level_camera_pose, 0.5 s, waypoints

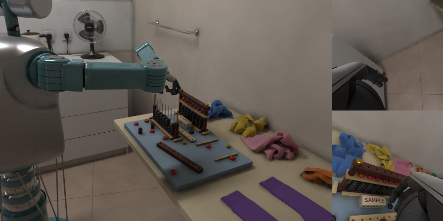R 22 422 1130, -1 100 0, 98 1 -18, 21, tips 17 21 106, 17 72 108, 7 44 74. L -641 561 1307, -8 99 -11, -60 -14 -79, 96, tips 15 12 123, 21 -106 124, 4 -106 125. Base. Camera 1385, 2 40 92, 100 -4 0
R505605532499600500598501482021t500500500i500500500m500500500 L340640577492599489440486421096t500500500i500500500m500500500 B500500500

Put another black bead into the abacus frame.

R503614546500600500587500451022i500501500m500500499
